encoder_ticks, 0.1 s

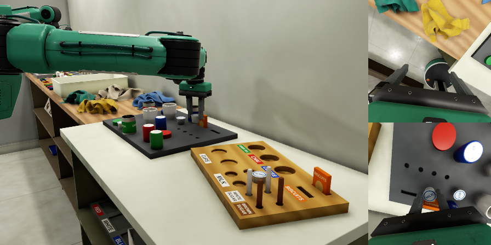R joints 83 52 -88 86 -95 85 28, 652 -367 73, 0 0 -100, -10 100 0, 34. L joints 105 58 -92 114 101 -97 56, 517 288 240, 0 0 -100, 0 -100 0, 110. Torso joints 587. Base. Camera -271 -1045 378, 75 60 -28, 62 -79 -2
2987,2643,1045,3024,971,3018,2366,34,3240,2712,1002,3340,3201,949,2682,110,587,0,0,2048

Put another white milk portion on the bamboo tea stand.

2992,2715,1053,3070,978,3029,2339,31,3240,2712,1002,3340,3201,949,2683,110,587,0,0,2048
